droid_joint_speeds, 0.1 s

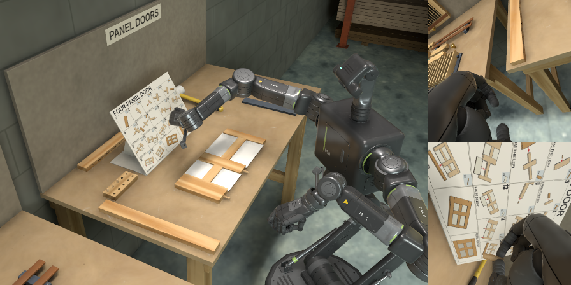R joints 107 41 -112 76 48 -111 47, 526 -467 142, -54 -62 -57, 76 -65 0, 0, tips 17 36 106, 19 53 108, 7 45 64, -10 41 58, -22 41 52. L joints 81 73 -58 131 78 -78 37, 400 248 155, 1 0 -100, -94 34 -1, 15, tips 17 -26 106, 17 -68 108, 6 -44 74, -10 -40 66, -22 -39 59. Torso joints 269. Base. Camera 900 1031 1100, -27 -78 -57, -95 32 1

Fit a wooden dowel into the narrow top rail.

[0.01, 0.01, 0.00, 0.04, 0.00, -0.02, 0.01, 1.00, 0.000, 0.000, 0.000, -0.002, -0.013, -0.011, 0.000, 0.000, 0.000, 0.000, 0.000, 0.000, 0.000, 0.000, 0.000, 0.00, 0.02, 0.01, 0.02, 0.01, 0.01, 0.00, 0.84, 0.000, 0.000, 0.000, 0.000, 0.000, 0.000, 0.000, 0.000, 0.000, 0.000, 0.000, 0.000, 0.000, 0.000, 0.000, 0.000, -0.028, 0.202, -0.62]
